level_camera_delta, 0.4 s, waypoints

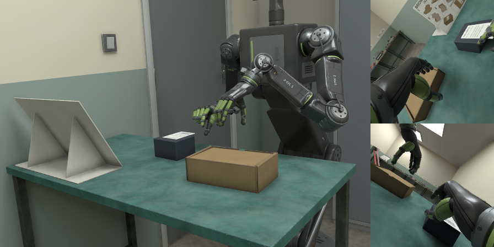R 56 301 1420, -26 62 -75, -25 -79 -56, 21, tips 15 22 125, 15 72 125, 6 43 74, -10 40 66, -21 39 60. L 142 247 1250, -6 100 -5, 95 7 30, 75, tips 15 -2 125, 21 -91 126, 4 -92 125, -12 -92 122, -28 -93 107. Base. Camera 399, -1 19 98, 100 6 0

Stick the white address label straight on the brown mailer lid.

R469512579485539512501t500500500i500500500m500500500r500500500l500500499 L500500500t500500500i500501500m500500500r500500500 B500500500
